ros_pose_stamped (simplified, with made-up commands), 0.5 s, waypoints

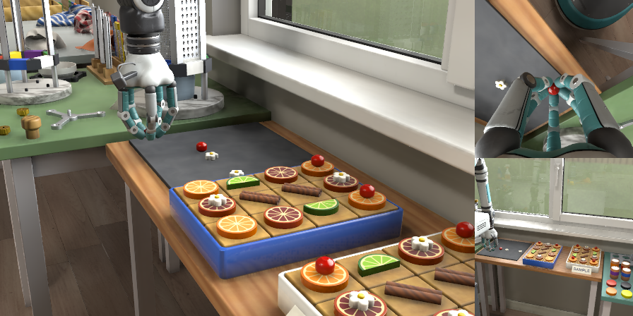R 496 103 58, 0 0 -100, 12 99 0, 16, tips 0 -17 146, 15 -5 146, 9 13 146, -9 13 146, -15 -5 147. Base. Camera 212 -940 400, 38 85 -35, 91 -41 -1
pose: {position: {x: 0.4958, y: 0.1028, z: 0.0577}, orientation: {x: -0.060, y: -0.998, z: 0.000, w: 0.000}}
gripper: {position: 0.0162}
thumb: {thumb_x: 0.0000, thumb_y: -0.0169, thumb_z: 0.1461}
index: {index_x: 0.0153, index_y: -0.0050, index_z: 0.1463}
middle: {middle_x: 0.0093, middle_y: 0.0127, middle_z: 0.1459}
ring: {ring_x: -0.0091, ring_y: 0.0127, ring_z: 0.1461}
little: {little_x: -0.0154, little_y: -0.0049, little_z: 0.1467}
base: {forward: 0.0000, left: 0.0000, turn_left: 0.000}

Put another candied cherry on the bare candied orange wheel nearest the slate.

pose: {position: {x: 0.4920, y: -0.0922, z: 0.0848}, orientation: {x: -0.057, y: -0.998, z: -0.001, w: 0.001}}
gripper: {position: 0.0010}
thumb: {thumb_x: 0.0000, thumb_y: -0.0144, thumb_z: 0.1450}
index: {index_x: 0.0093, index_y: -0.0031, index_z: 0.1433}
middle: {middle_x: 0.0063, middle_y: 0.0088, middle_z: 0.1434}
ring: {ring_x: -0.0056, ring_y: 0.0077, ring_z: 0.1434}
little: {little_x: -0.0098, little_y: -0.0029, little_z: 0.1438}
base: {forward: 0.0000, left: 0.0002, turn_left: 0.000}
